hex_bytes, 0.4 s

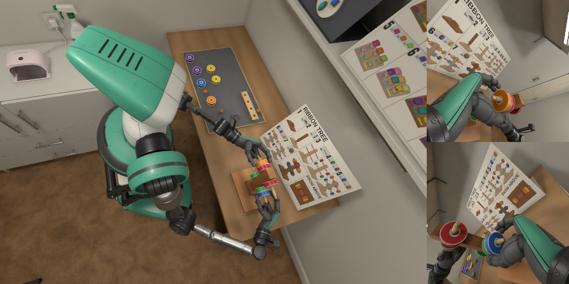R 332 852 163, -29 -5 95, 93 21 30, 61, tips 15 9 125, 24 85 125, 6 85 126, -10 41 60, -22 40 54. L 294 755 281, 31 -4 -95, -94 -19 -29, 60, tips 15 -9 124, 24 -84 126, 7 -84 125, -10 -41 60, -22 -39 55. Base. Camera 1783, 12 90 43, 99 -13 0

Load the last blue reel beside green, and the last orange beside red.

80B8007028008008005A680080080080080080080080080080180983B7FA8028098078007498008008005E08008008008008008008008008008017FD81580C803810800800800
